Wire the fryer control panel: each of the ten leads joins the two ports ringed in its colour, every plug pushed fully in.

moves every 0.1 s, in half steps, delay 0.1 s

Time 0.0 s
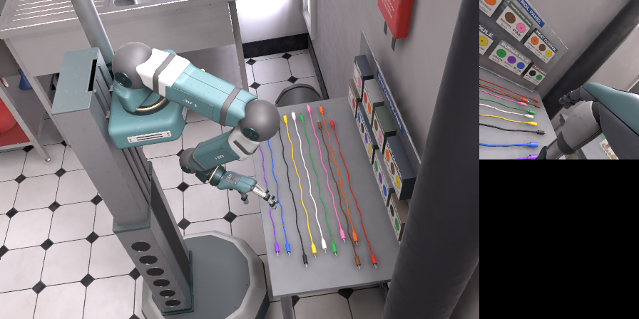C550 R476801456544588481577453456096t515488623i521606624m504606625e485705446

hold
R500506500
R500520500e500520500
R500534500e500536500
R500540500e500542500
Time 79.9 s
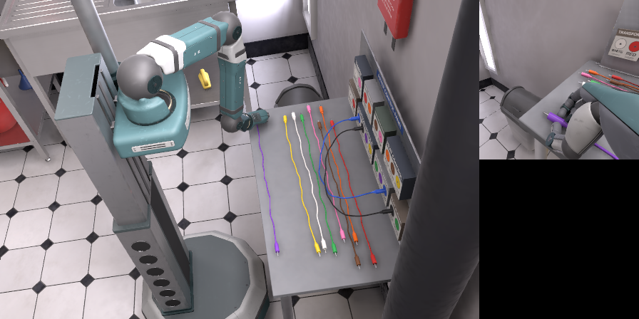C550 R472841579484584552595499530003t518533606i519559608m506544574e462712551

Rt500506497i501494497m500500497
Rt500507498i501494498m500500497
Rt500504499i500496499m500500497
Rt500503500i500497499m500500497
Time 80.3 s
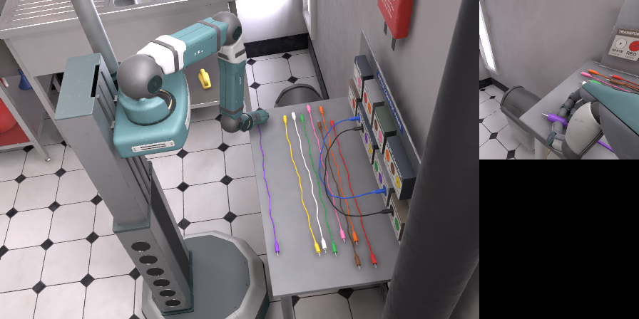C550 R472842579484584551595500530001t518535605i519558607m506544571e462712551

Ri500496498m500500497
Rt501504499i501495498m500500497
R500496498t501506498i501494498m500500497
R504472494500502502500i501494497m500500497
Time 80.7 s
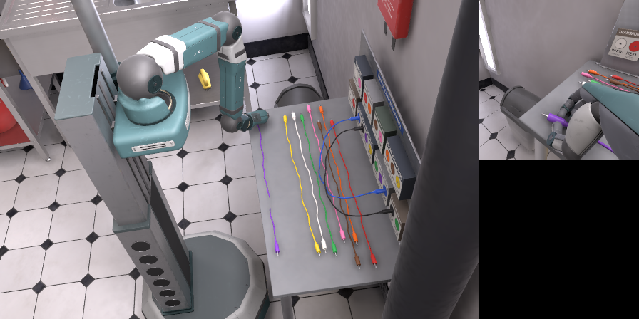C550 R472841579484584551595500530001t518535605i519558607m506544566e462711551

R510446486500506502500i501493497
R526430476502514506500t501503499i501496498m500501498
R544424470502524512500
R560422464502530516500t500504499i501495498
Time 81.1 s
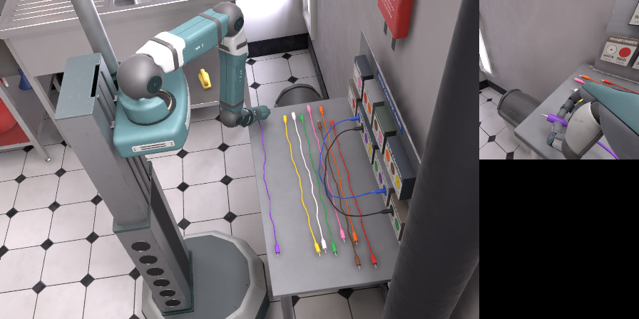C550 R475831576485584553597502524001t518535606i518558608m507544564e465702550

R570424458504536518500t500505498
R578428454506540520500t501506498i501494497
R582432450506544522500t501507497i501493496
R584440446506546522500i501492496
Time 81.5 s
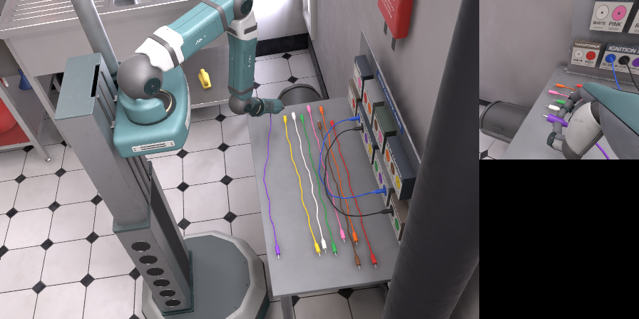C550 R490815567489580559599515498001t518535606i519557608m506545563e474683541

R584448442508546522500t501507497
R582456442508546522500
R578466440508546522500
R576478438508546522500
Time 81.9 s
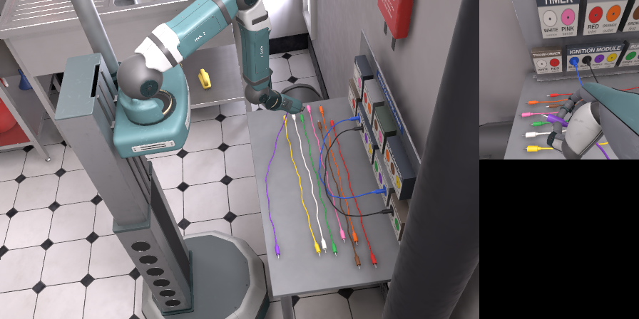C550 R508803556498575566589532467001t518535606i518557608m506545563e479668527

R576486436510548522500
R572496436510548520500
R570504436510546520500
R568510434510548520500
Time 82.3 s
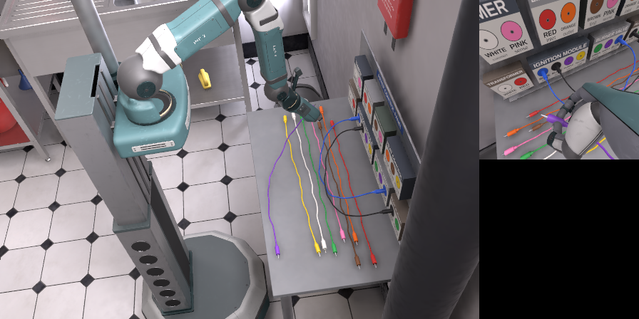C550 R526799542512570570561550439001t518535606i518557608m506545563e485663514

R566514432510548520500
R568518432510548520500
R570520434508546518500
R568530442508540514500
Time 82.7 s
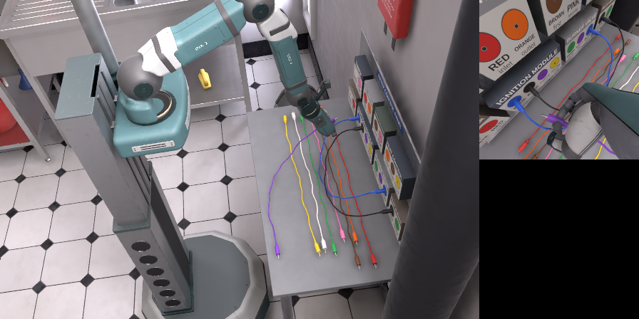C550 R539802530525568569532561428001t518535606i518557608m506545563e488666507

R564538454506532512500
R552544472504520508500
R538542488502508502500
R520526494500502500500
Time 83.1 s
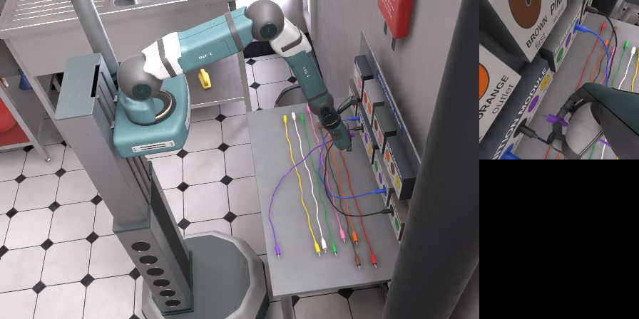C550 R553810521535568565508567426001t518535606i518557608m506545563e493676501

Rt501506498i501494496
Rt501505498
Rt501502499i501497497
hold
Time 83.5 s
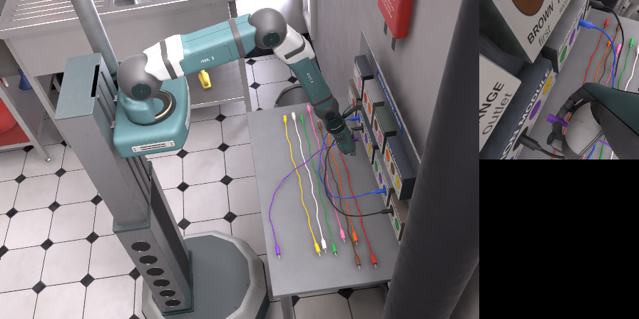C550 R555813520536568564507567426001t518535606i518557608m506545563e494680501

R502500500500500498500i501496498m500500501
R504500500502504494500
R506500500506508490500
R508502502506510486500
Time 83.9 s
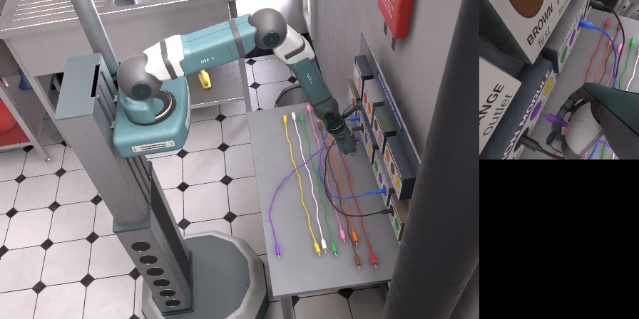C550 R556813520538566564508567426002t518534606i519557608m506545564e494681501

R510502502508510486500
R510502500506506490500
R508500500502502494500
R510498500
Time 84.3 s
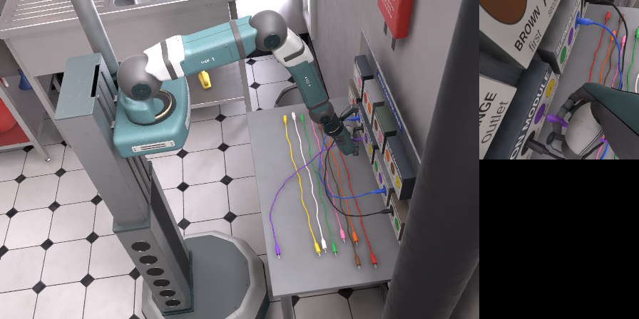C550 R558814520548560565509570429002t518534606i519557608m506545564e494682501

R512498502
hold
Rt501504499
Rt501505498i501495497
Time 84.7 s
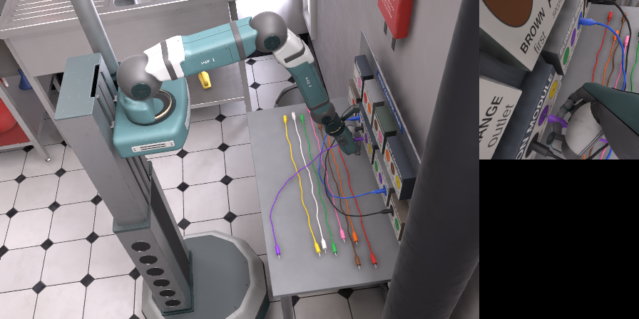C550 R560813520548559565510570429002t518534606i519557608m506545564e494683501

Rt501506498i501494497m500500499
Ri501493496
R506498502t502514493i503487492m500500501
R512498502t503522486i505479485
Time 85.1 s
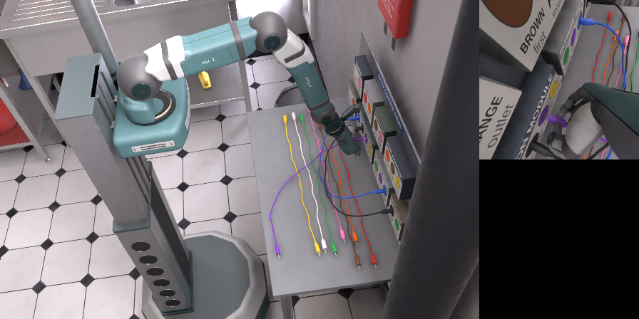C550 R560813520548559565510570429001t518535606i519557608m506545563e494683501

R516498502t504526483i506476481m500500501
R518496504m500500499
R516496504i506475480
R518494504t505525482
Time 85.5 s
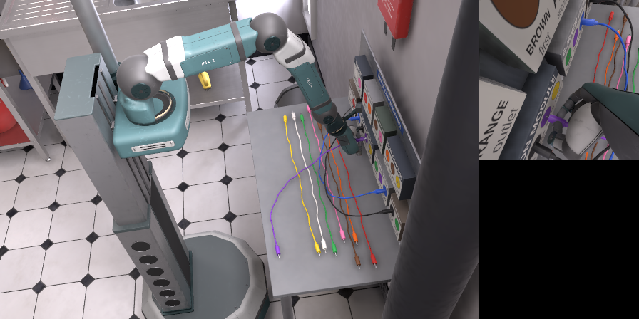C550 R561813520548559565510570429000t517536606i518558608m506545564e494684501

R522494506
R526494506
R524496506
hold
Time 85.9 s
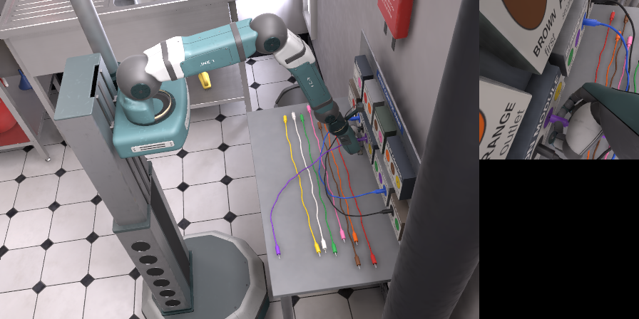C550 R563813521548559565509570429000t516537605i518558608m506545563e494684501

R516494504
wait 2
R512496504t502514492i503485491
R508496502t500499500i500499500
R506498502t500498500i500502500
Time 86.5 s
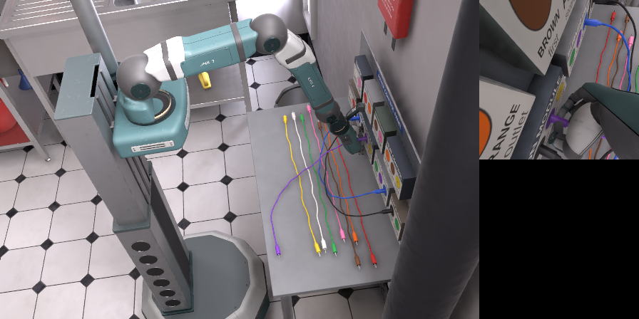C550 R563813521548559565509570429000t516536605i518558608m506545563e494684501

R502500502t500496500i499504500
Rt501494501i499506499m500499503
R492498498t501493502m500499506
R474488484500502502500t501497501i500502500m500499507
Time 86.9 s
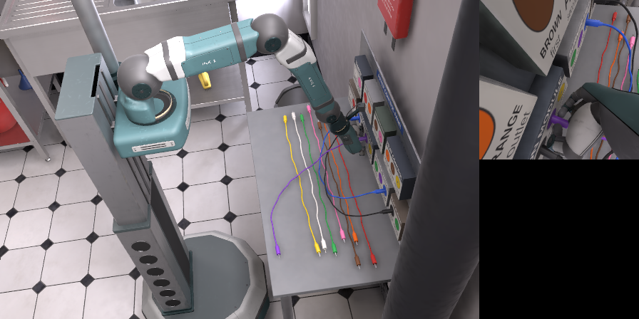C550 R563813521548559565510570429009t517530606i518564608m506544566e494684501

R456476470498502500500t501500500m500500506
R450472466492488496500i500499500m500500505
R454476468484472492500
R466484472478462490500
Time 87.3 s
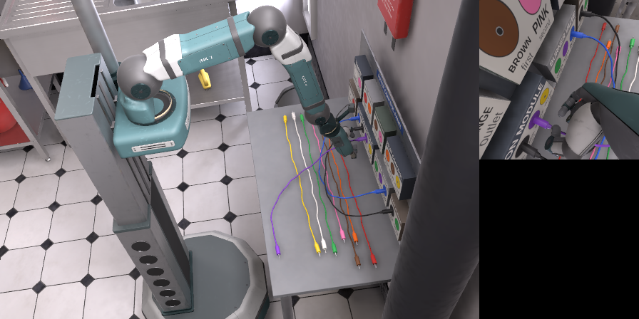C550 R554808515546561565515566427009t517530606i518564608m507543573e493677498

R476492478474456490500
R480496478472456490500
R478496476472456490500m500500501
R474498474470456490500
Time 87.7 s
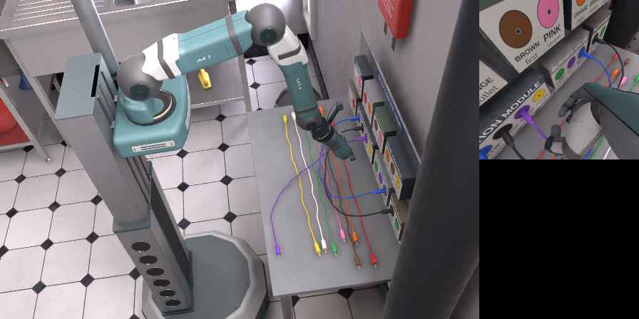C550 R547807508528572563548547426009t517530606i518564608m507543574e493672493

R472500470470456490500
R468500466470458490500
R466502464468458490500
R462506458468460492500
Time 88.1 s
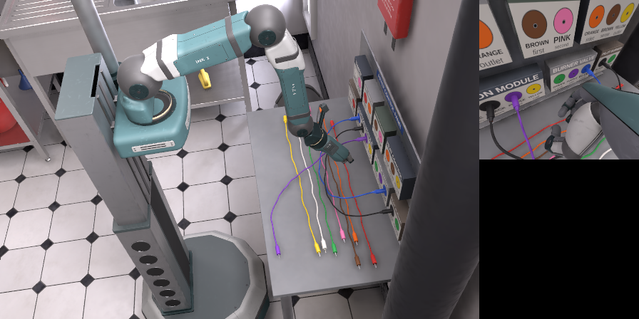C550 R541807502516583554570528435009t518530606i518564608m507543574e493671490

R460508456466460492500
R456508452464460492500
R452510446464462494500
R446514440462464494500
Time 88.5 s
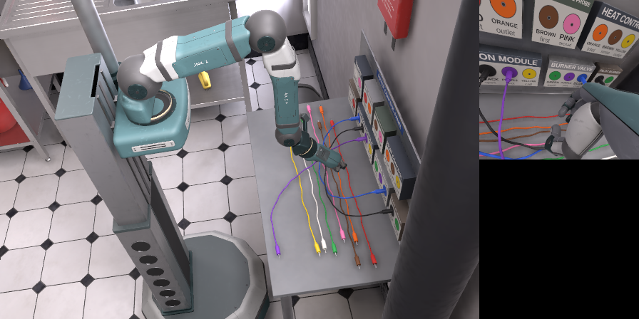C550 R531809491508594534589509454009t518530606i518564608m507543574e493671484

R442516436460464494500
R438520430458466496500
R434522422458470498500
R428524418458474500500
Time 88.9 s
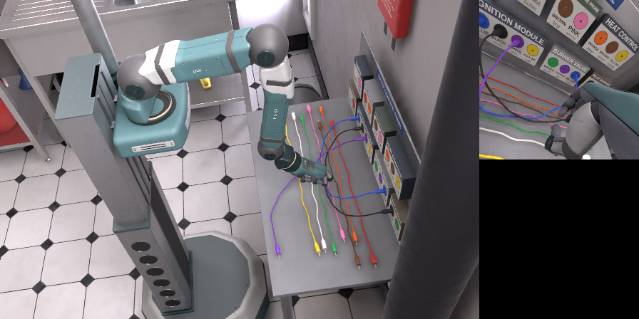C550 R516814473507600502598494482009t518530606i518564608m507543574e493676472

R426526416458476500500
R426528414460480502500
R426530412462486506500
R426530412462490508500
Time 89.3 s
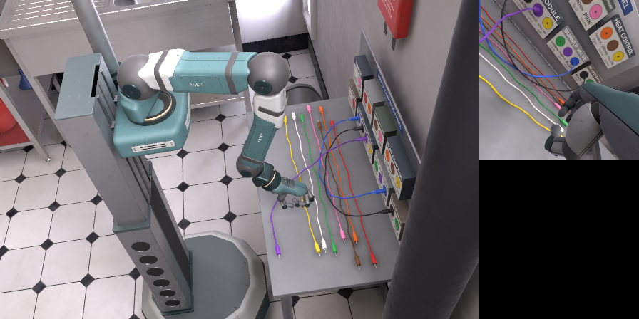C550 R502819456507597477600492497009t518530606i518564608m507543574e492683461

R428530416464492508500
R438524428470496508500
R454518446478498508500
R474510470488498504500
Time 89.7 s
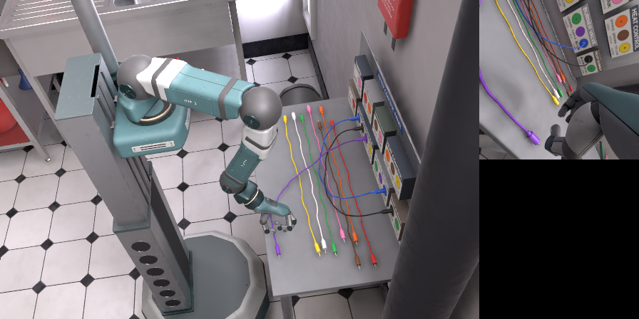C550 R488824439503589455600498504009t518530606i518564608m507543574e487693445

hold
R498500496
hold
R500500498500500500500
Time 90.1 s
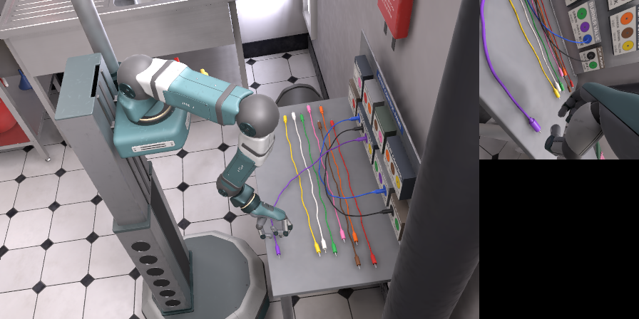C550 R486825437502587451600500504009t518530606i518564608m507543574e485695441

hold
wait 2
R500500498
hold
hold
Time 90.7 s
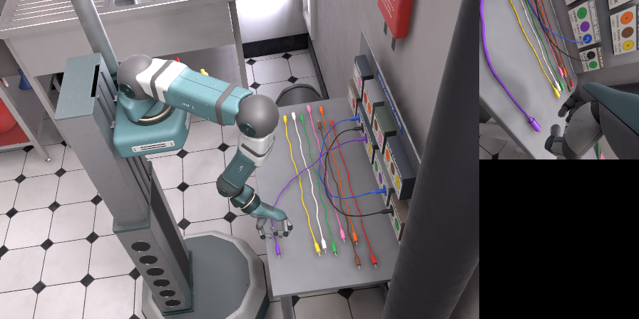C550 R486825437502587451600500504009t518530606i518564608m507543574e485695441

hold
R500522496502502500500
R502544492504506500500
R502548492504506500500
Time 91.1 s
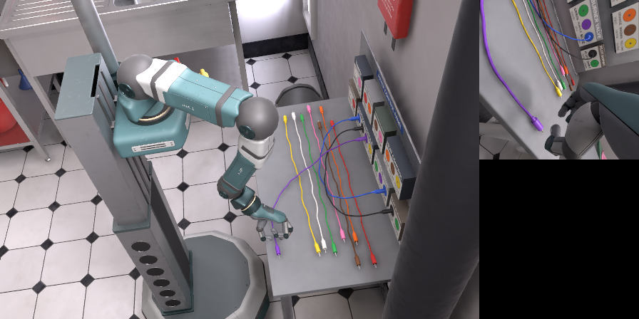C550 R486830436501588452600500502009t518530606i518564608m507543574e484700440

R500544492504504500500
R500538494502504500500
R500530498
R500522500
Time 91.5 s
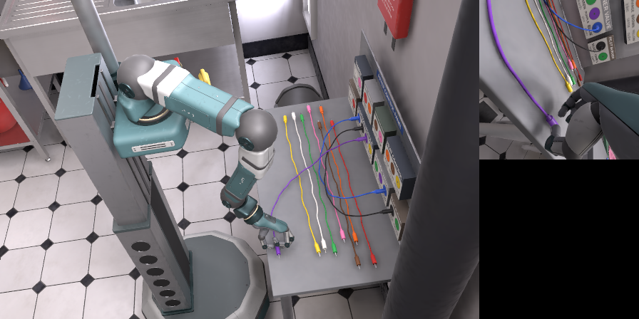C550 R486838434500589454600500499009t518530606i518564608m507543574e483706439

R500518500
R500510500
hold
hold
Rt500505500i500495500
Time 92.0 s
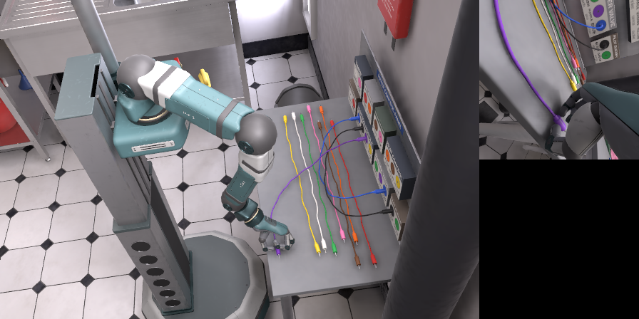C550 R486841434500589454600499499009t517530606i518564608m507543574e483709440

hold
hold
Ri500496500
Rt500498500i500499500
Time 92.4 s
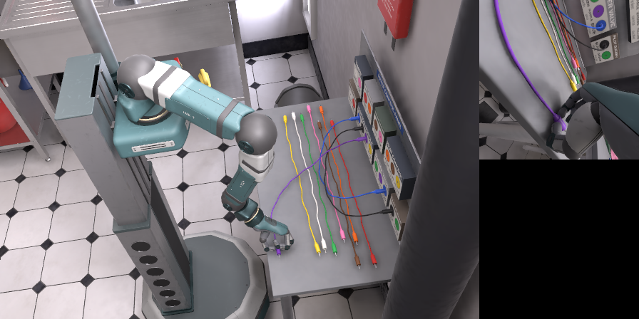C550 R487841434500589454600499499002t517534606i518560608m507543574e483709440

Rt501501498i501496498m500500498
Rt501504497i501494497m500500497
Rt501506497m500500497
Ri501494498m500500497
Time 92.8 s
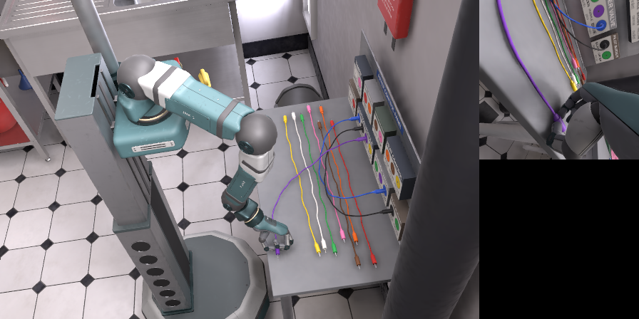C550 R486841434500589454600500499002t518534605i518558607m507543572e483709440

Rt500504499i501495499m500500497
Rt500505498i501494498m500500497
Rt500506498m500500497
Ri501493496m500500497
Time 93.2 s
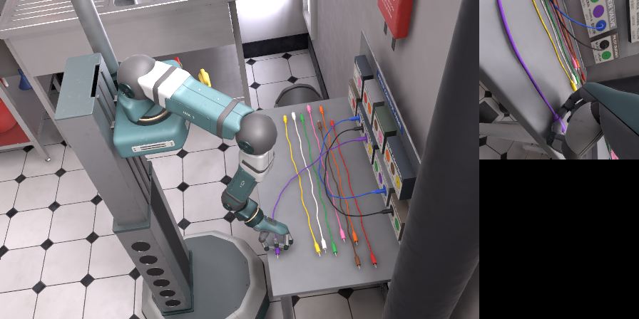C550 R486841434500589454600499499001t518534606i518558607m507543568e483709440

R502486504500498502500t500507497m500500497
R504456512500494504500i501492497m500500497
R520438522496482508500t500505498i501495498
R544436532490466516500t500504499m500501498
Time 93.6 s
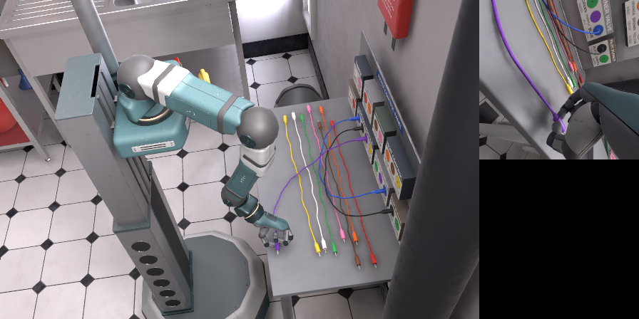C550 R487835436500589454600502503001t518534606i518558608m507543564e484704440

R562444536488456520500t500503499i501496498
R570454538486454522500
R572460540486452522500t500504498i501495497m500501500
R574462542486452522500t500503499i501496498
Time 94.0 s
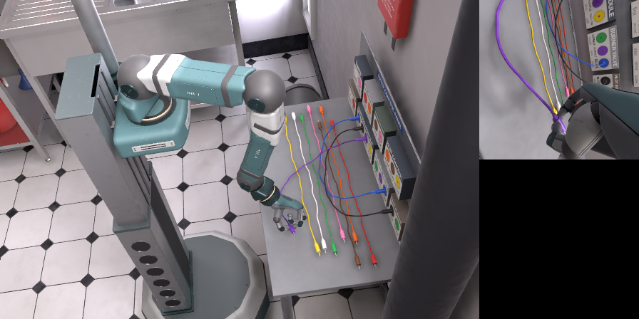C550 R503822445504583445590521538002t518534606i519558608m507545563e490683455

R576464544486452522500t500504499
R578466546484450522500t500504498i501495497
R578466546484450520500t500505498i501494497
R580468548486452520500t500506497i501493496
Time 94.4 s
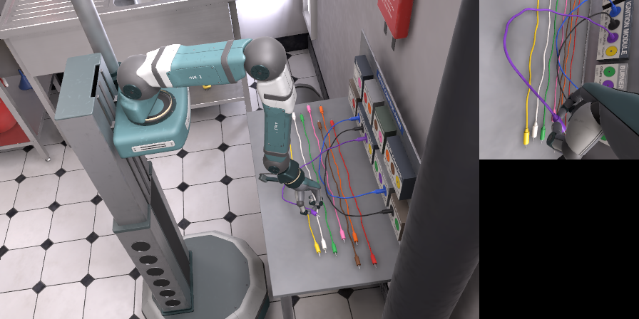C550 R520814453513577438565540564002t518535606i519558608m507545563e491672467

R582470548486452520500t500507497
R582474550486450520500i501492496
R582478552486450518500
R584482552486450518500
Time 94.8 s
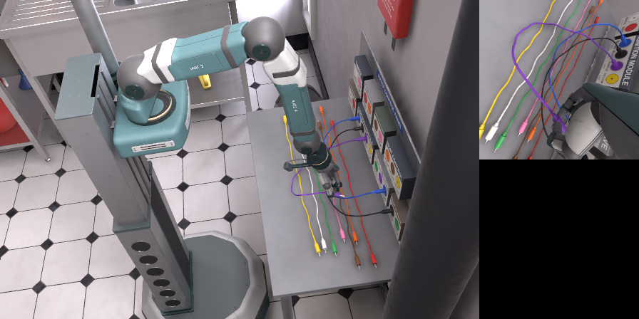C550 R536809462524574437536554576002t518535606i519558608m507545563e492668474

R586490552488452518500
R586500550488454516500
R574518540492462512500
R550538526494478508500
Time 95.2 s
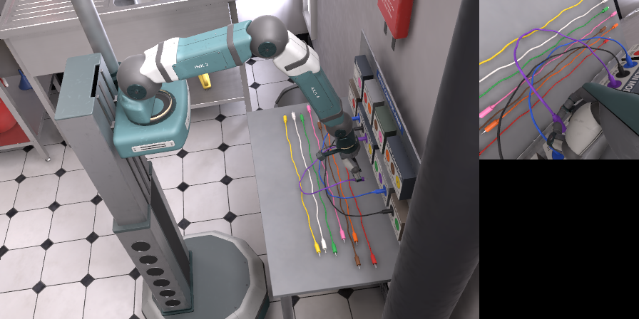C550 R555807473537572441500563577002t518535606i519557608m507545563e494673482

R526538514498490504500
R510518506
Rt501506498i501493496m500500499
Rt501503499i501496497
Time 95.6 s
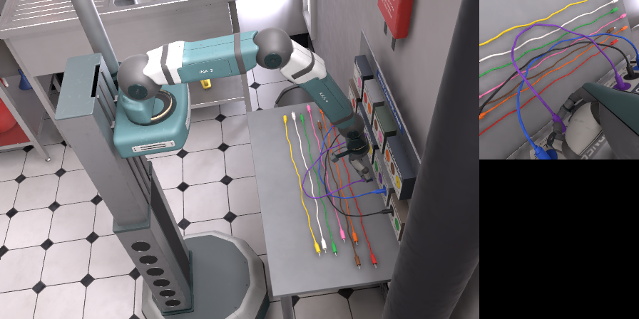C550 R561813475539572443492564576002t518535606i519557608m507545563e496683484

Rt500502499m500499500
Rm500500501
hold
R500500500m500500501
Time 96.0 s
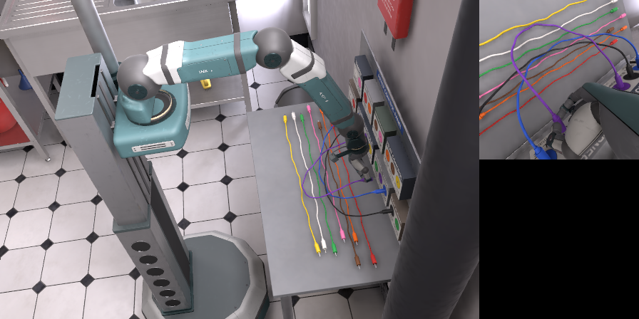C550 R560813476539572443493564576002t518534606i519557608m507545563e496683484

R504502500500498498500
R508502500500498496500
R510502500500498494500
R512500500500498494500
R510500500
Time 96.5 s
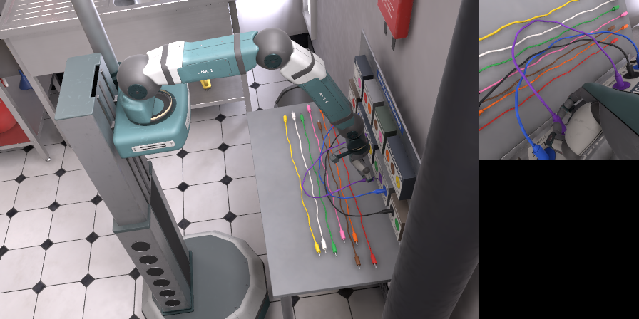C550 R562813476542570443494565576002t518534606i519557608m507545564e496684484

R510500500
R508500500
R506500500
R506500500498492492500
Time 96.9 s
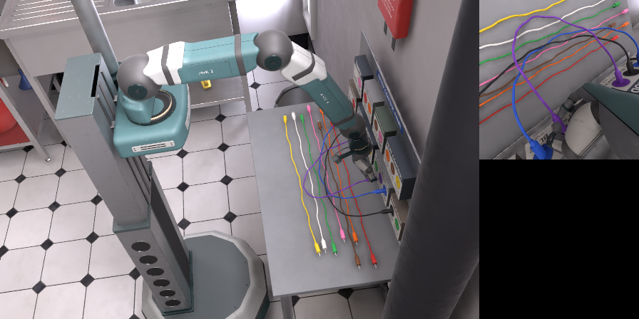C550 R564813476543570443494565576002t518534606i519557607m507545564e496685484

R504500500494484480500t500503499i500496498
R502500500492478476500t500504499
R502500500490478476500t500503499i500497498
R502500500494486484500
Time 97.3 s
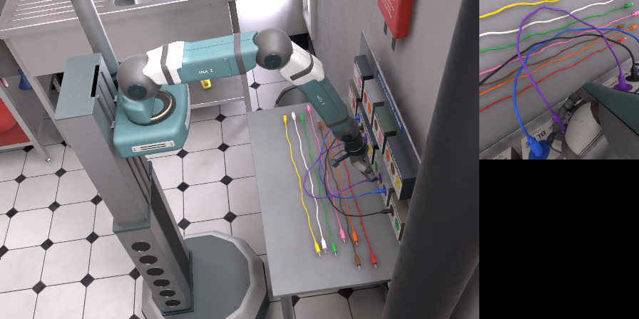C550 R565813476559561446494569572002t518534606i518557608m507545564e496683485

R502500500498494494500i501496498
hold
R502498500500500500500t500504499i501495498
Rt500506498i501494497
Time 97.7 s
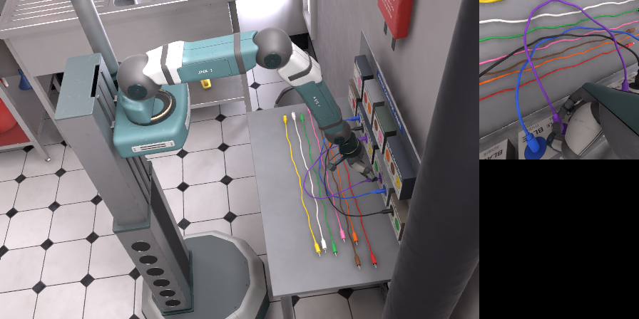C550 R566813476564556448494571570002t518534606i519558607m507545564e496683485

R504498500500498502500t500513494i502488493m500500501
R510498498498496504500t502521487i504481486
R514498498496494506500t503527482i506476481
R516498498496494508500m500500499
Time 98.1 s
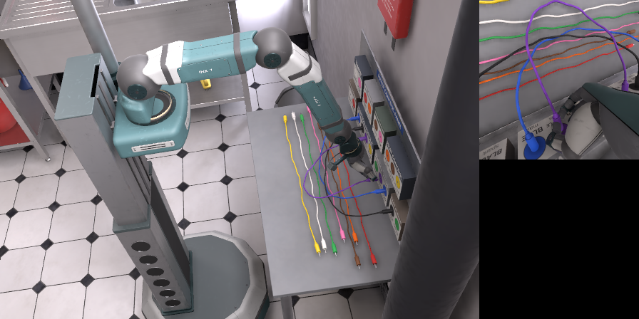C550 R566813476564556448492572569002t518534607i519558607m507545564e496683485

R516496498498494506500t503527481
R518496498498496504500
R522498498498496504500t502527480m500500499
R526496498
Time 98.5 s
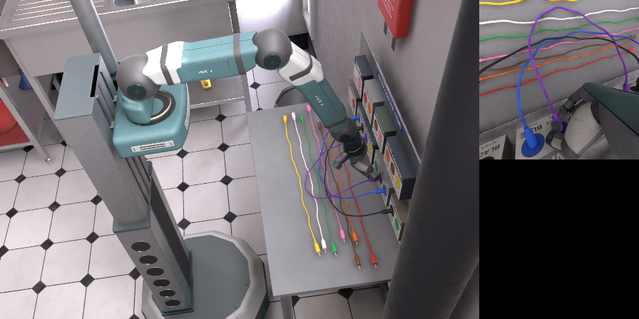C550 R567813476564559450485573567001t521535607i519557606m507545564e496685485

R522496496500498502500
hold
hold
R510498498t499518489i504482489
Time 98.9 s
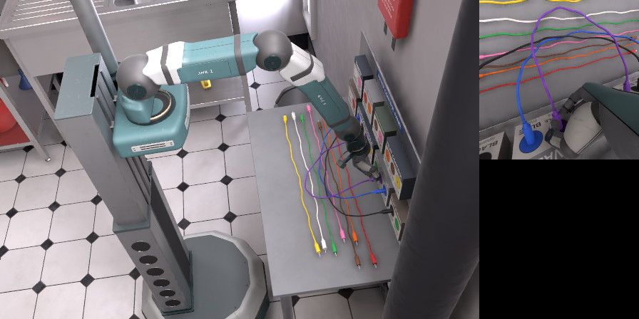C550 R569813476564559451482573566001t522536607i518558607m507545563e496685485

R508498498t499504498i501495498
R504500500500500500500t500498500i500501500
R502500500t500496500i499503500
R500502500t500494501i499505500m500500501
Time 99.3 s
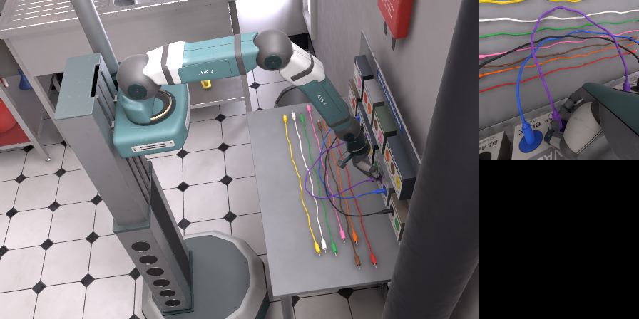C550 R569813476564559451483573566002t522535607i518559607m507545563e496685485

R494500500500500500500t497495500i499505500m500499505
R470486510500498500500t497498500m500498507
R446474524t497500499i500501500m500499507
R434468546508508500500m500500506
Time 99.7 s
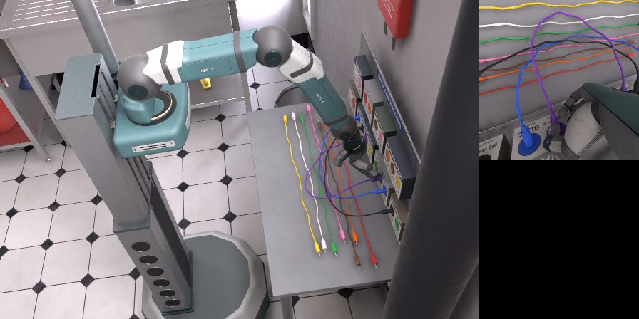C550 R565811478564559452482573566009t520530607i518564608m507543569e496682485

R436466570514518498500t498500500
R442468590522528498500
R446472604528536498500m499500501
R448474610532542498500
